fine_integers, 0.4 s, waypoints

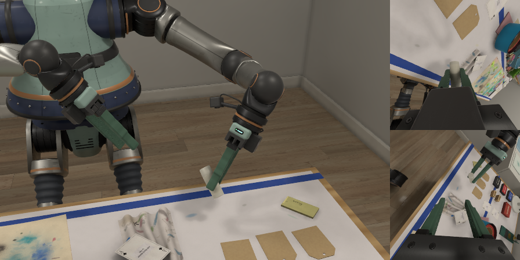R 488 116 182, 9 59 -80, 82 42 40, 50. L 540 292 88, 17 -52 -84, 75 -48 45, 24. Camera 1227 93 623, -85 19 -49, 23 97 -1
48772,11589,18216,-13294,-24645,-8671,5000,54035,29176,8807,23020,11394,-1054,2364

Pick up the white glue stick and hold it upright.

49973,13141,16569,-16009,-21558,-10532,5000,53328,23613,9060,20377,13200,-3130,0
